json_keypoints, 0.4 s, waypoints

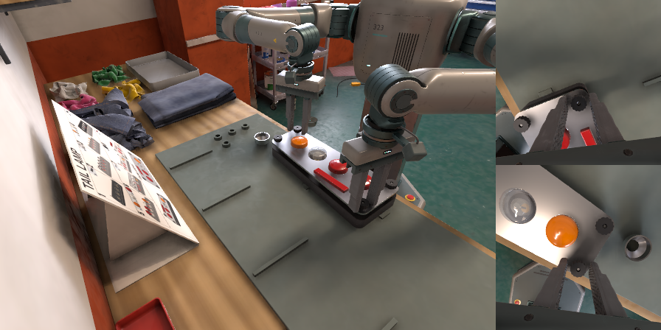R 544 -111 76, 0 0 -100, 10 -100 0, 36. L 729 173 76, 0 0 -100, 87 -49 0, 36. Base. Camera 1211 284 546, -58 -53 -62, -64 77 -7
{"right": {"points": [544.2, -110.5, 195.6, 541.3, -82.8, 75.5, 546.8, -139.0, 75.7]}, "left": {"points": [729.5, 173.1, 196.2, 754.0, 158.9, 76.3, 705.0, 186.6, 76.2]}, "base": [0.0, 0.0, 0.000]}

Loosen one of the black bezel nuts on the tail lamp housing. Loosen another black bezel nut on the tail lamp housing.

{"right": {"points": [544.5, -111.1, 195.9, 566.8, -94.7, 75.8, 521.1, -127.8, 76.1]}, "left": {"points": [729.5, 172.8, 196.0, 729.9, 144.3, 76.1, 729.0, 200.6, 75.9]}}
